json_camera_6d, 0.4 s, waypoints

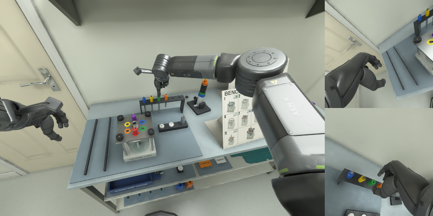R -19 -89 704, 0 73 68, -4 -68 73, 24, tips 15 20 124, 15 74 125, 6 44 74, -10 41 66, -21 39 60. L -338 76 426, -1 73 69, 30 66 -69, 40, tips 15 -19 124, 24 -74 126, 6 -74 125, -10 -40 66, -21 -39 59. Base. Head -13 41. Camera 1404, 1 -73 -68
{"right": {"position": [-0.019, -0.089, 0.704], "rotation": [-0.999, 0.027, -0.029, -0.040, -0.681, 0.731], "gripper": 0.024, "thumb": [0.015, 0.020, 0.124], "index": [0.015, 0.074, 0.125], "middle": [0.006, 0.044, 0.074], "ring": [-0.010, 0.041, 0.066], "little": [-0.021, 0.039, 0.060]}, "left": {"position": [-0.338, 0.076, 0.426], "rotation": [0.955, -0.195, 0.224, 0.297, 0.657, -0.693], "gripper": 0.040, "thumb": [0.015, -0.019, 0.124], "index": [0.024, -0.074, 0.126], "middle": [0.006, -0.074, 0.125], "ring": [-0.010, -0.040, 0.066], "little": [-0.021, -0.039, 0.059]}, "base": [0.000, 0.000, 0.000], "head": [-0.220, 0.721]}

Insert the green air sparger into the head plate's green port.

{"right": {"position": [-0.019, -0.082, 0.710], "rotation": [-0.999, 0.024, -0.028, -0.037, -0.683, 0.729], "gripper": 0.019, "thumb": [0.015, 0.025, 0.124], "index": [0.015, 0.069, 0.125], "middle": [0.006, 0.044, 0.074], "ring": [-0.010, 0.041, 0.066], "little": [-0.021, 0.039, 0.060]}, "left": {"position": [-0.338, 0.076, 0.425], "rotation": [0.955, -0.195, 0.224, 0.297, 0.658, -0.692], "gripper": 0.040, "thumb": [0.015, -0.019, 0.124], "index": [0.024, -0.074, 0.126], "middle": [0.006, -0.074, 0.125], "ring": [-0.010, -0.040, 0.066], "little": [-0.021, -0.039, 0.059]}, "base": [0.000, 0.000, 0.000], "head": [-0.217, 0.721]}
